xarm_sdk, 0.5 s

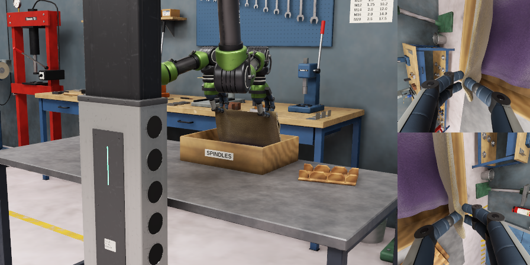R 580 -98 202, 65 0 -76, 76 1 65, 0, tips 0 -12 144, 12 5 147, -12 4 147. L 578 117 201, 65 1 -76, -76 -1 -65, 1, tips 0 9 145, 12 -8 148, -12 -9 147. Base. Camera -1134 -1025 458, 79 58 -17, 59 -80 0
right.set_servo_cartesian([580.0, -97.7, 202.2, 139.3, 0.1, 90.5])
right.set_gripper_position(0)
right.move_thumb(0.0, -11.8, 144.2)
right.move_index(11.5, 5.4, 146.9)
right.move_middle(-11.5, 4.1, 147.2)
left.set_servo_cartesian([577.7, 116.8, 201.1, -139.3, -0.1, -89.4])
left.set_gripper_position(5)
left.move_thumb(0.0, 9.3, 144.9)
left.move_index(11.5, -8.3, 147.6)
left.move_middle(-11.5, -8.7, 146.7)
base.move(0.0, 0.0, 0.0)

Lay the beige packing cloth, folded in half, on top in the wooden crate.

right.set_servo_cartesian([537.9, -98.2, 173.5, 143.8, 0.0, 90.5])
right.move_thumb(0.0, 6.5, 135.6)
right.move_index(11.5, -10.3, 139.0)
right.move_middle(-11.5, -12.8, 139.0)
left.set_servo_cartesian([535.8, 116.5, 173.2, -143.8, 0.1, -89.4])
left.set_gripper_position(0)
left.move_thumb(0.0, -10.7, 134.7)
left.move_index(11.5, 9.6, 139.0)
left.move_middle(-11.5, 6.1, 139.9)
